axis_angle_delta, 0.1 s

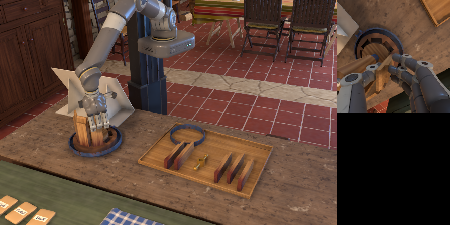R 230 -587 157, -13 12 -98, 91 -38 -16, 11, tips 0 -39 176, 30 4 174, 0 -5 167, -30 4 174. Base. Camera 1410 -1296 957, -62 61 -49, 71 71 -2

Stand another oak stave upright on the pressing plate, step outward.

position: -0.1 -0.1 -0.2; rotation: 0.68 -0.73 -0.05 1.0; gripper: 0.0; thumb: 0.0 1.4 -0.4; index: 0.0 0.1 0.1; middle: 0.0 -1.0 -0.5; ring: 0.0 0.0 0.0
base: 0.0 0.0 0.0
